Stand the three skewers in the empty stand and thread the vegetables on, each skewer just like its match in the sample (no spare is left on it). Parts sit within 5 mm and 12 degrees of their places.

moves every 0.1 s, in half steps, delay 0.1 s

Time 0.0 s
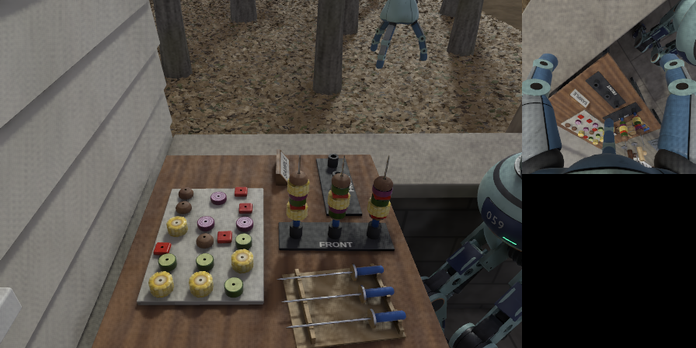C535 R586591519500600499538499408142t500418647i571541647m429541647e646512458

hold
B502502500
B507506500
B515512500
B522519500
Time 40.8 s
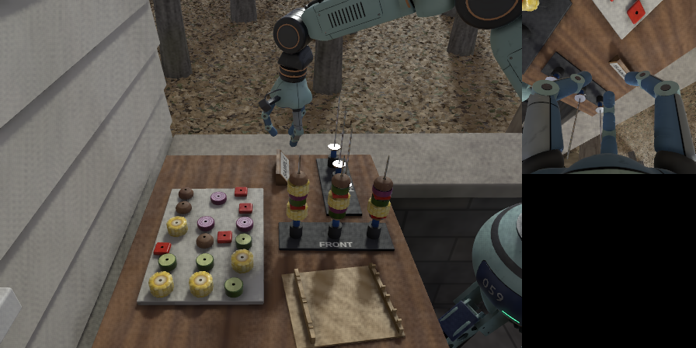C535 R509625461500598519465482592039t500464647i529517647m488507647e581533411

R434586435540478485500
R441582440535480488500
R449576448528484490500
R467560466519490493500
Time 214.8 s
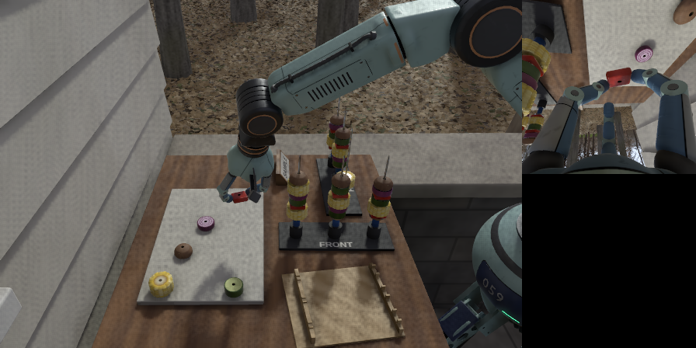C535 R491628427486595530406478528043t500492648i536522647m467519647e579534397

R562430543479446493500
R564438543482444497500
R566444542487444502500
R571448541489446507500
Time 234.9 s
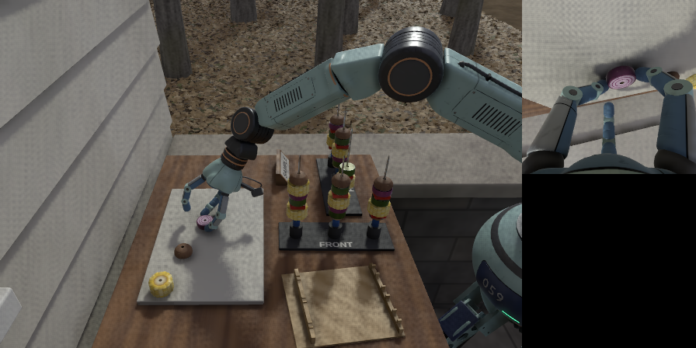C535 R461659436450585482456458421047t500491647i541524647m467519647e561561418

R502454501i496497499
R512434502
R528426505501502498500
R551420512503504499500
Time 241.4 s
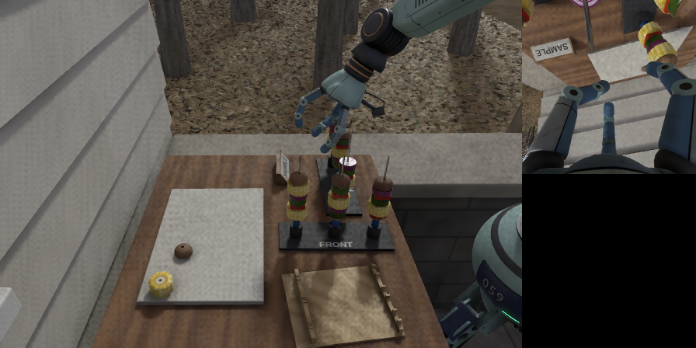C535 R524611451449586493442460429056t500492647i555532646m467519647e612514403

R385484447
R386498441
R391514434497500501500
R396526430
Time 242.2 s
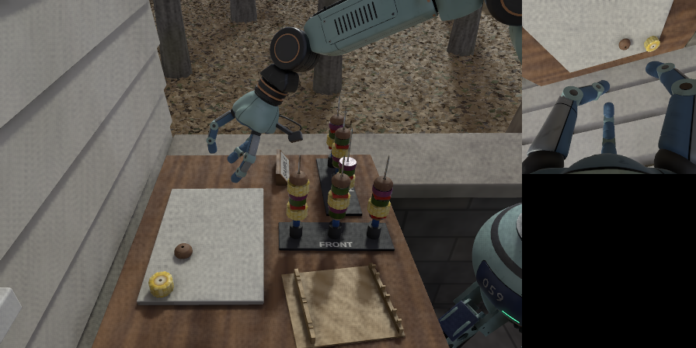C535 R478614424449586493442459430056t500492647i555532646m467519647e587527403

R422566423
R423568423
R425570424
R426574428
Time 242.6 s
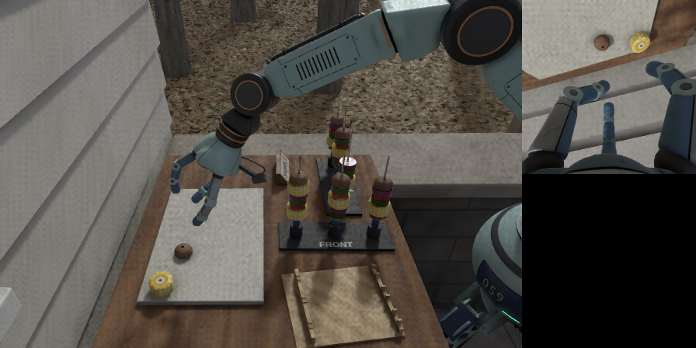C535 R461628406449586492442459430056t500492647i555532646m467519647e572540399

R436576438497500501500
R447576448
R468564469
R485548487
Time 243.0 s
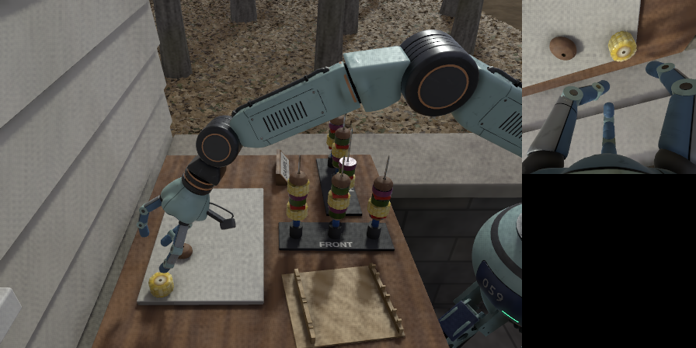C535 R446645391449586491442458430056t500492647i555532646m467519647e559561394

R495526496
hold
hold
hold
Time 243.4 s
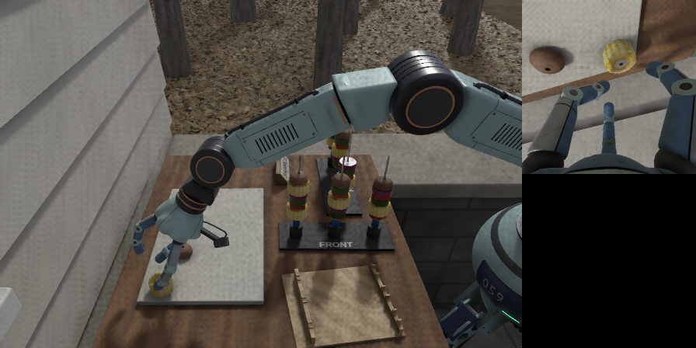C535 R445650390449585491442458430056t500492647i555532646m467519647e558563394

R501512503
R499526502
R500534500
R500534500
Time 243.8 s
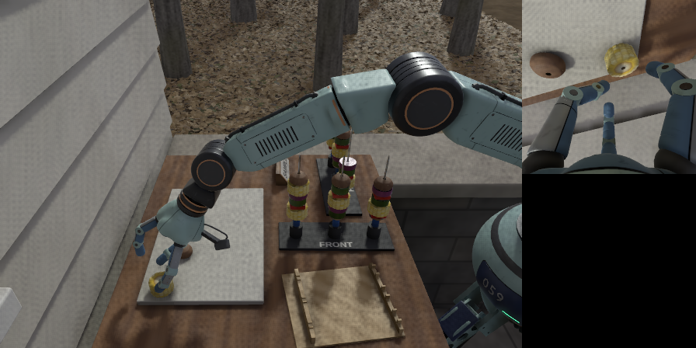C535 R445654391448585491442458430056t500492647i555532646m467519647e557565394

R500528500
R500518500
hold
R500504500
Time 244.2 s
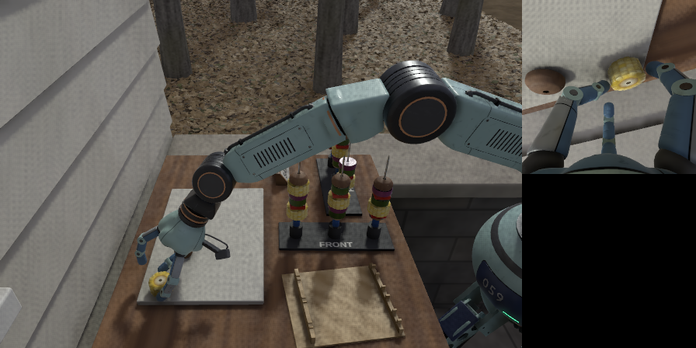C535 R445658391448585491442458430056t500492647i555532646m467519647e556567394

hold
hold
Ri494496501
hold
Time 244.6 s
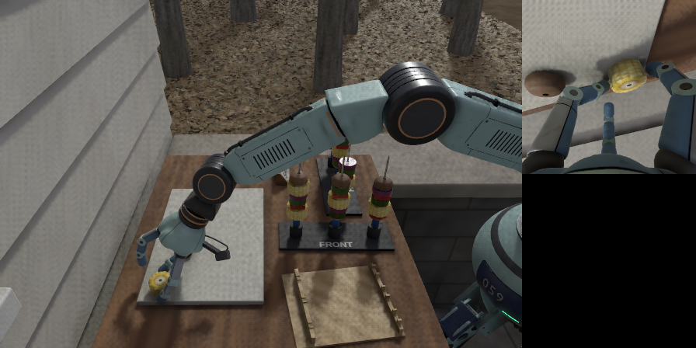C535 R445659391448585491442458430056t500492647i554531647m467519647e556568394

Ri494496501
Ri494497500
Ri494497500
Ri494497500
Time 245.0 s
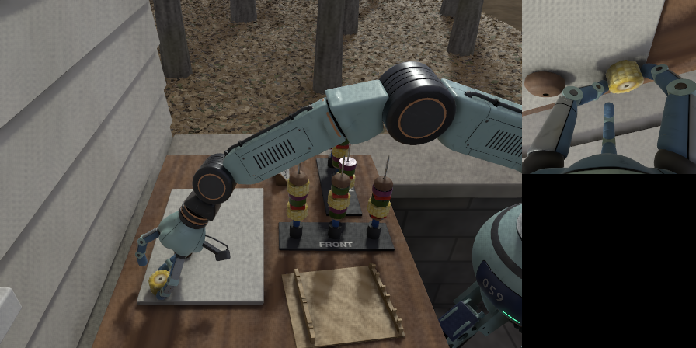C535 R445659391448585491442458430051t500492647i548528647m467519647e556568394

Ri494497500
hold
Rt500499500
hold
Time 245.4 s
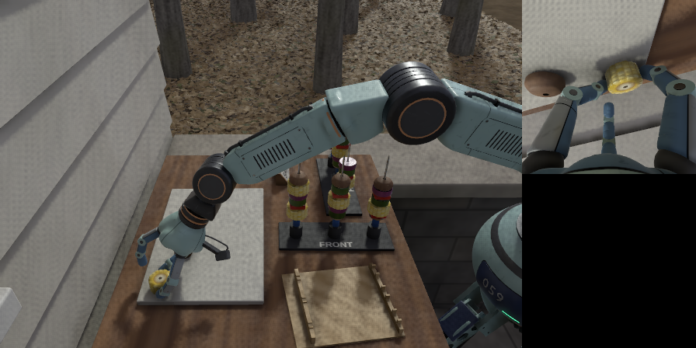C535 R445659391448585491442458430050t500492647i546527647m467519647e556568394

hold
R502476501
R504452501
R512428508
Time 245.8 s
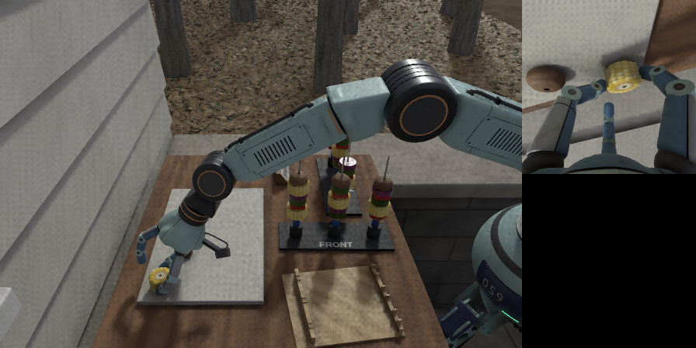C535 R445656391448585491442458430051t500490647i545527647m467519647e556567394

R526418519
R546414533
R565416548
R576422558502500501500
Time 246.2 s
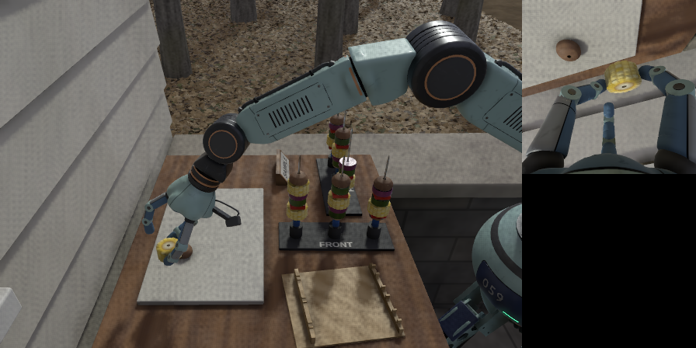C535 R452638396448585491442457430051t500490647i545527647m467519647e563553395

R582428559
R585436562
R588440566503500499500
R590444566
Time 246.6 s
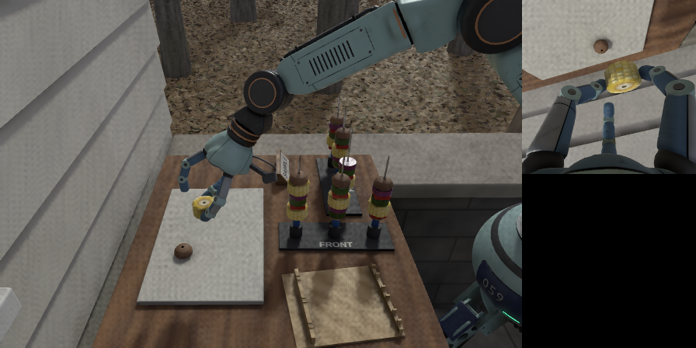C535 R470623409447585492442458430051t500490647i545527647m467519647e578534399

R590446566
R592448569
R592450569503500499500
R595452565
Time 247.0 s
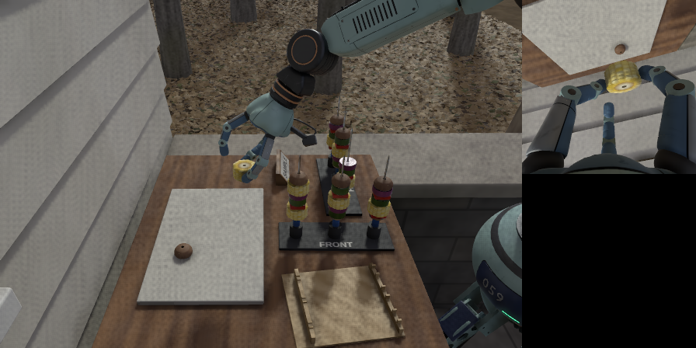C535 R492610426447585493443458430051t500490647i545527647m467519647e599519401

R595454565
R597458564
R599462565
R602466562
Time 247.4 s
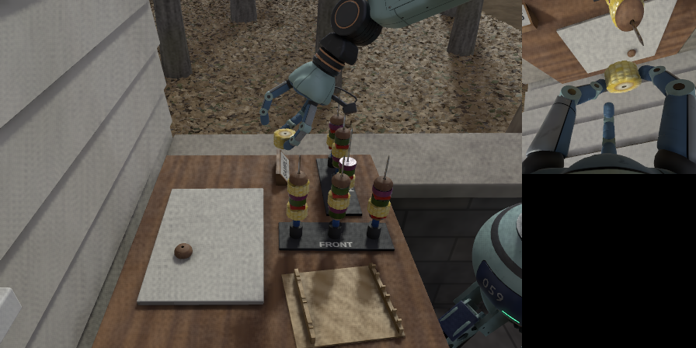C535 R510601438447584493443458429051t500490647i545527647m467519647e610514400

R605472560
R608482557
R607492553
R591500543
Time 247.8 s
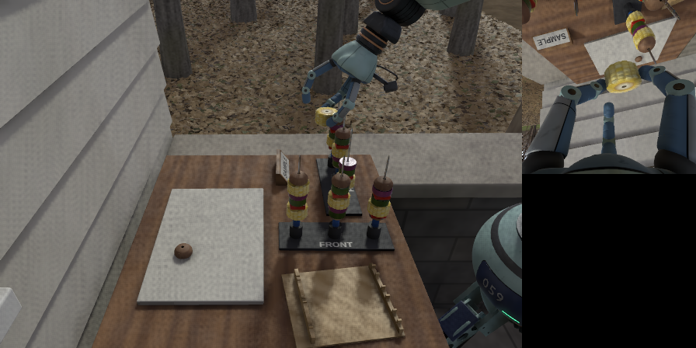C535 R533596450447584493443458430051t500490647i545527647m467519647e621511396

R571506535
R543514522501500496500
R522518511
R507514504
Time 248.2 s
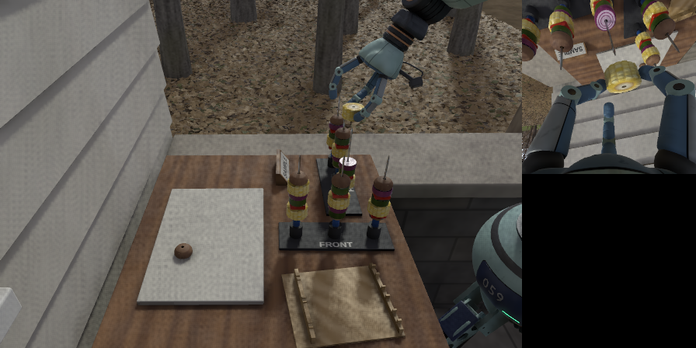C535 R546598456448585493442459429051t500490647i545527647m467519647e625510394

hold
hold
hold
R498508499
R499518497
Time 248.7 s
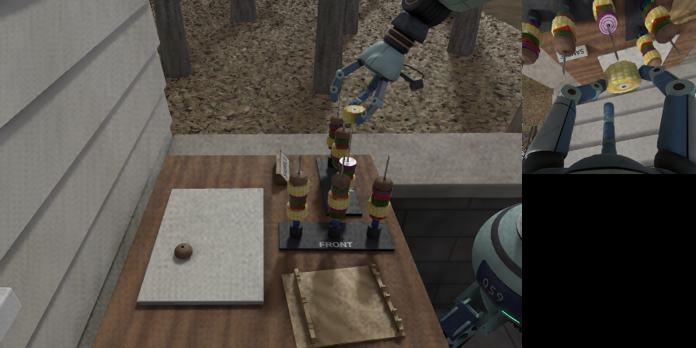C535 R547599457448585493442459429051t500490647i545527647m467519647e624510394

R501524498
R501524498
R501520498
R500514500
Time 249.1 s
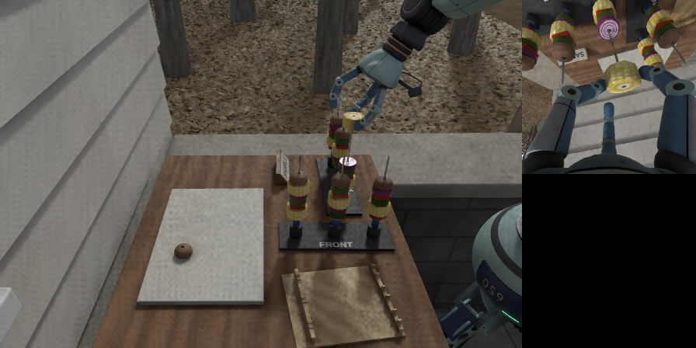C535 R547603456448585493442459429051t500490647i545527647m467519647e623510396

hold
R500502500
hold
hold
R500516500
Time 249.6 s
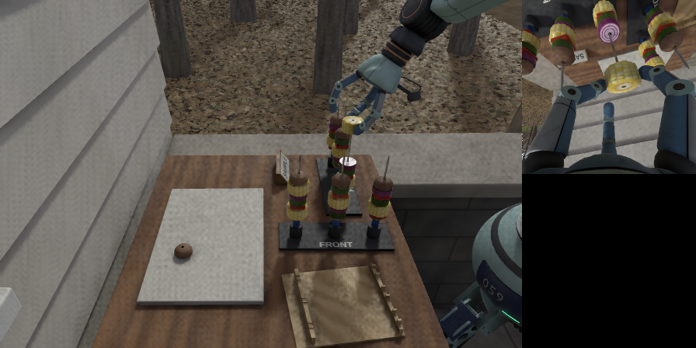C535 R547605456448585493442459429051t500490647i545527647m467519647e623511396

R500536500
R499554502
R499564502
R501566503
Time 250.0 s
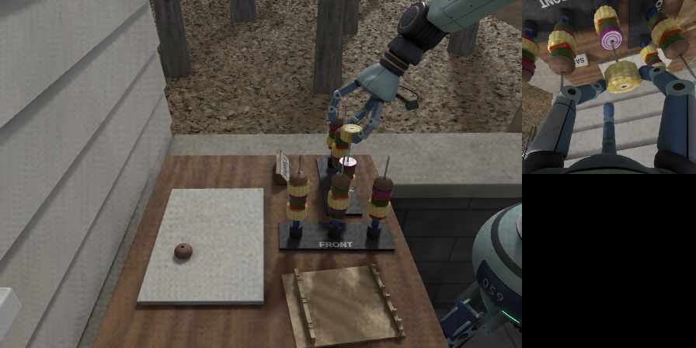C535 R547612456448585493442459429051t500490647i545527647m467519647e620511399

R501558503
R500542500
R500526500
R502512501
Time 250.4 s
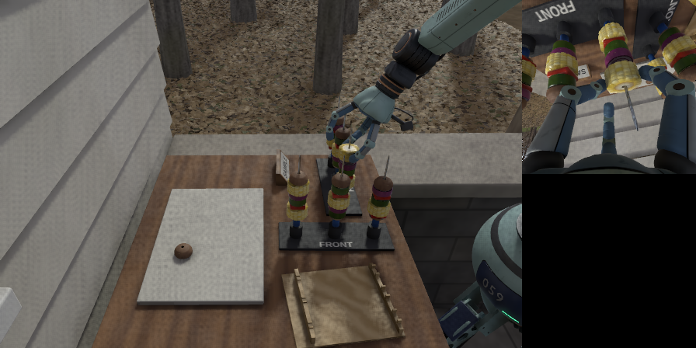C535 R547625456448585493442459429051t500490647i545527647m467519647e615513405

hold
R500500500
hold
hold
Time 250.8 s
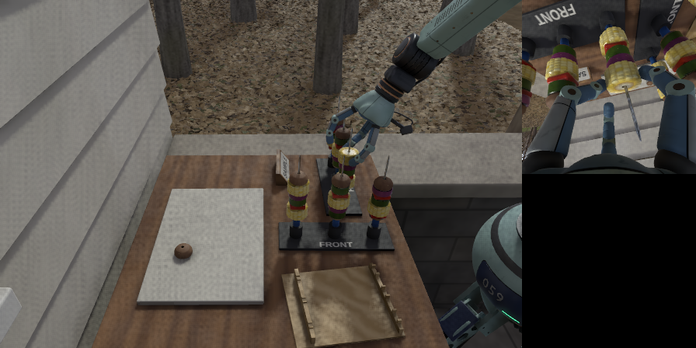C535 R547626456448585494442459429051t500490647i545527647m467519647e614513406

hold
Rt500505499i506504500
Rt500506499
Rt500506498i506503500
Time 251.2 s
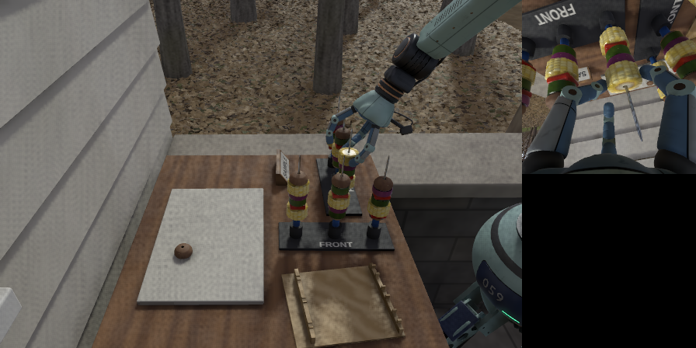C535 R547626456448585494442459429052t500492647i548529648m467519647e614513406

Rt500502499i505503500
Rt500498500i503501500
Rt500497501i501500499
Rt500497501
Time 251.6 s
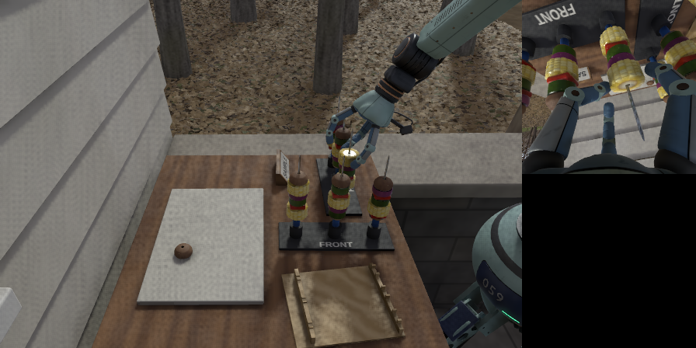C535 R547626456448585494442459429054t500494646i553531647m467519647e614513406

hold
hold
R520498504
R539494508
R545490510
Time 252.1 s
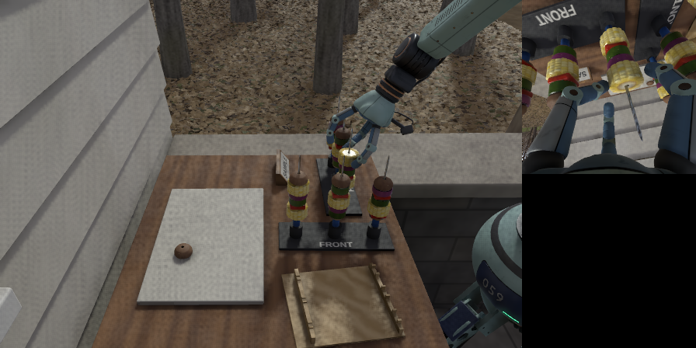C535 R550626457448585493442459429055t500492647i553531647m467519647e616513406

R536486507
R506470500
R473454492
R444438484
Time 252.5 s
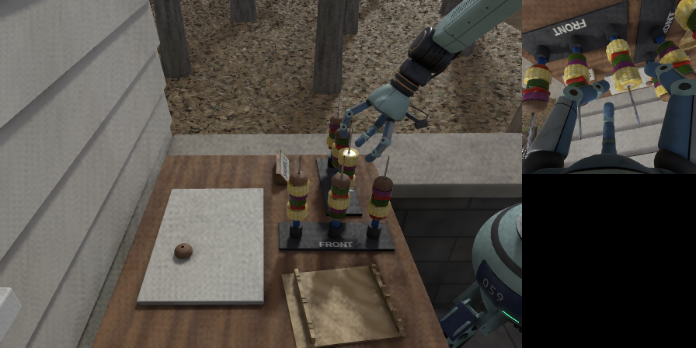C535 R554621458448585494442459429055t500492647i553531647m467519647e619512402

R423428478500502500500
R407432471
R399446462499504502500
R392466458497504501500
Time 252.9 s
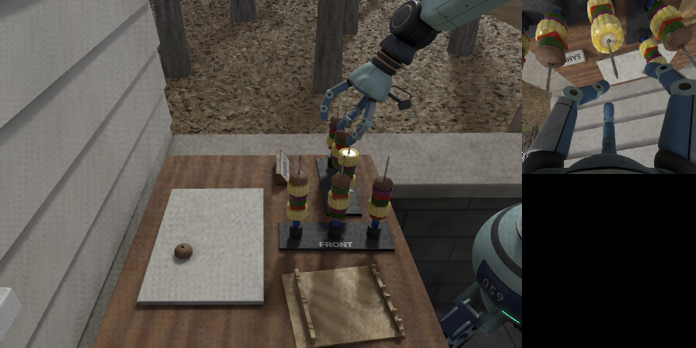C535 R539608453448585494441460430055t500492647i553531647m467519647e620511398

R389478453497504501500
R390490451499504502500
R388498448499506502500
R388508448499506502500
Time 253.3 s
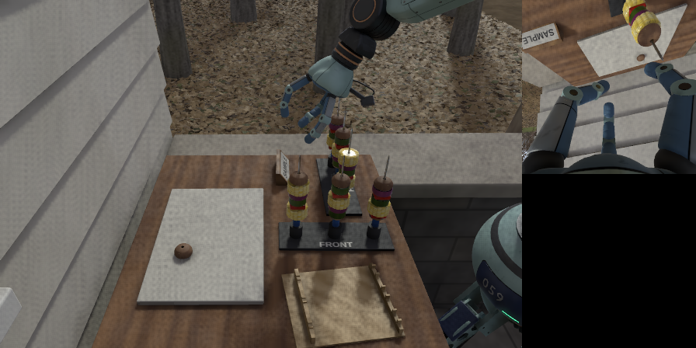C535 R513602442448586496439460432055t500492647i553531647m467519647e610514400

R390518449499506502500
R392530449
R396542451497504501500
R401556454497506501500
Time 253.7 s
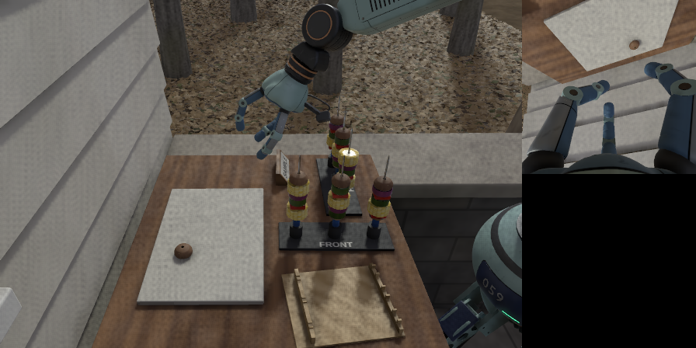C535 R489607431448586498436460435055t500492647i553531647m467519647e595522402

R407568456499506502500
R416582461499506502500
R425592464
R431598468499504502500
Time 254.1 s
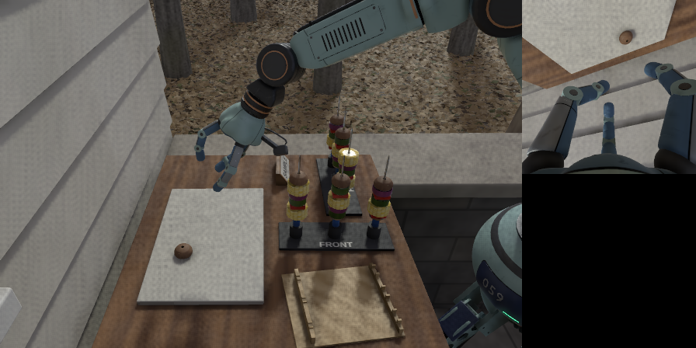C535 R472619422448586499433459437055t500492647i553531647m467519647e582531402

R436598471499504502500
R443596474499504502500
R452588479
R470568488
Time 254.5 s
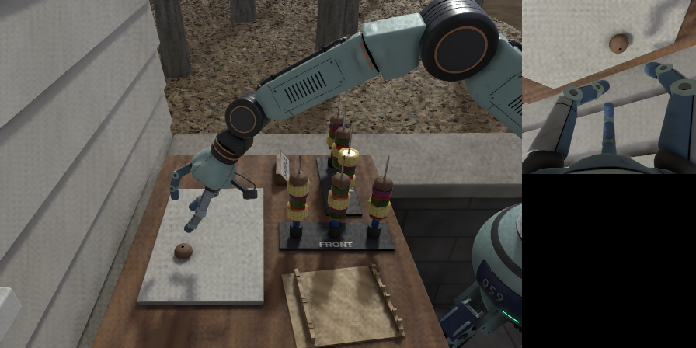C535 R456642415448585501432459440055t500492647i553531647m467519647e565551401

R487548496500502500500
R496524499
R500508500
hold
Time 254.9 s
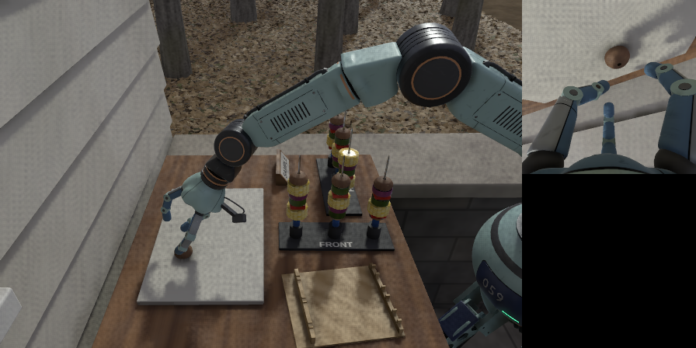C535 R453651414448585501431459440055t500492647i553531647m467519647e562555401

hold
R500512500
R500526500
R500534500
